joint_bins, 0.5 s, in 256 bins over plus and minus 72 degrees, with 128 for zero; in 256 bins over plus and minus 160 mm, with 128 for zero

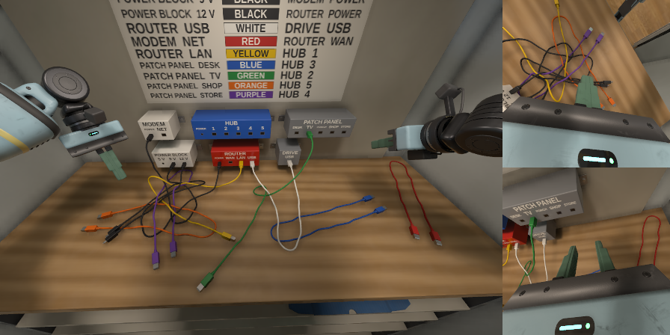R joints 135 71 -104 115 64 -55 49, 588 -351 222, 76 8 -64, 10 -100 -1, 34. L joints 112 49 -75 72 111 -111 -105, 521 331 175, -32 -32 -89, -71 71 0, 0. Torso joints 431. Base. Head 0 40. Camera 186 0 480, 76 0 -64, 0 -100 0

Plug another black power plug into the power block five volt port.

128 128 128 128 128 128 128 78 137 123 92 123 127 127 61 0 128 128 128 128 128 128
